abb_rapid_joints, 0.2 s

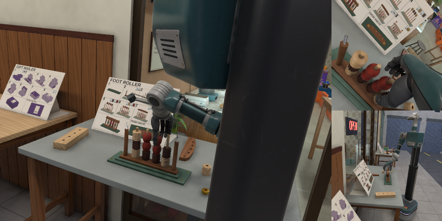R joints 11 12 -39 105 -18 -93 67, 471 -57 128, -2 0 -100, 87 -50 -1, 62, tips 14 8 125, 21 86 125, 4 85 125, -13 85 122, -28 88 109. Torso joints 884. Base. Camera -362 271 504, 88 -38 -28, -36 -93 9
MoveAbsJ [11.1,12.2,-39.5,105.0,-17.7,-92.9,66.8], vmax, fine, tool0;
g_MoveTo 62.4;
Set_thumb [14.4,7.9,124.6];
Set_index [21.2,85.5,125.4];
Set_middle [3.6,85.1,125.4];
Set_ring [-12.8,85.4,122.0];
Set_little [-27.7,87.9,109.4];
Set_torso [884.3];
Set_base [0.0,0.0,0.0];

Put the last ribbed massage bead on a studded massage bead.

MoveAbsJ [12.3,11.8,-38.7,108.5,-17.3,-97.1,64.7], vmax, fine, tool0;
g_MoveTo 62.8;
Set_thumb [14.5,8.0,124.7];
Set_index [21.1,85.7,125.3];
Set_middle [3.7,85.3,125.5];
Set_ring [-12.7,85.6,122.0];
Set_little [-27.9,87.3,109.3];
Set_base [0.1,0.1,0.0];
